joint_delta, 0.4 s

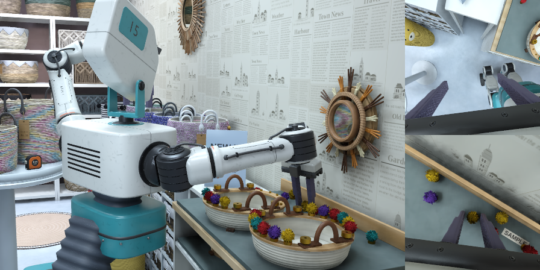R joints 103 38 -103 77 -88 76 -140, 618 -253 839, 26 -1 -97, -2 -100 0, 40. L joints -3 143 36 87 -33 110 -152, 327 296 1156, 0 0 -100, 0 -100 0, 128. Torso joints 216. Base. Camera -646 -1027 1274, 70 70 -14, 71 -70 2

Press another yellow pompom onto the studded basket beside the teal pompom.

R500500500500500500500460 B500500500
